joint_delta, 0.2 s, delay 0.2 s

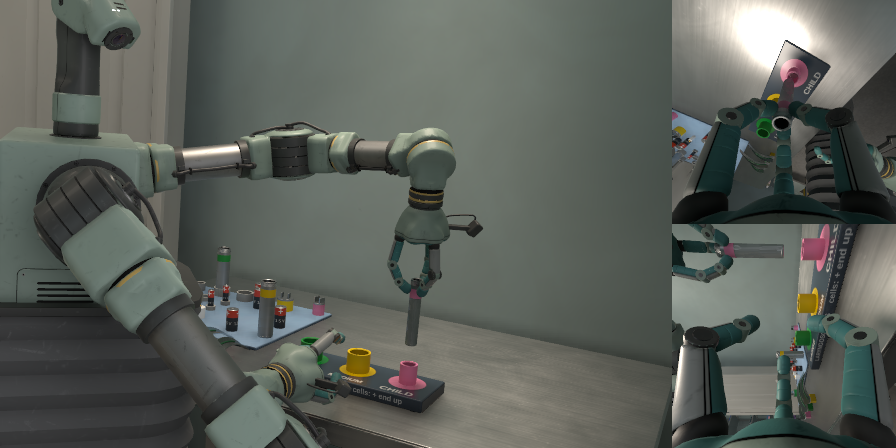R joints 42 37 -92 127 -37 -53 -44, 433 29 96, 70 71 0, -36 35 -87, 61, tips 0 -39 146, 33 19 146, -33 19 146. L joints 99 10 -91 64 -132 122 -68, 607 75 205, 6 13 -99, 19 -97 -12, 15, tips 0 15 146, 14 -8 146, -14 -8 146. Torso joints 435. Base. Camera 33 -1167 520, 31 94 -16, 95 -30 8

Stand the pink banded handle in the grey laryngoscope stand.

R500501500500499501501500t500500500i500500500m500500500 L489495501499496488511485t500486493i483510489m518510489 B500500500
